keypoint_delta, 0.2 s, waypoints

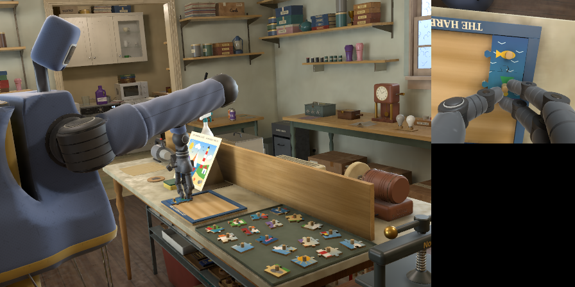R -182 616 1947, 1 100 2, -50 -1 87, 0, tips 0 -11 176, 15 15 178, -15 4 177. Base. Camera 656, -2 20 98, 100 8 0

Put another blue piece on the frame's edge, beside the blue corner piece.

R500503500503500496498500504t500497500i500502500m500502500 B500500500
